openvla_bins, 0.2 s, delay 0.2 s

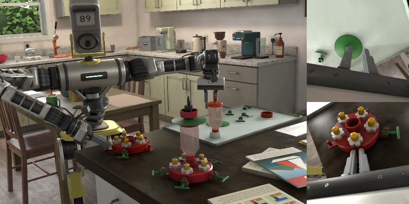R -173 155 1407, 84 48 25, 17 21 -96, 7. L 247 16 1632, 4 98 22, -97 -1 23, 25. Base. Camera 486, -5 -97 -22

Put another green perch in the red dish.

128 128 128 128 128 128 1 160 127 146 128 129 128 57 128 128 128
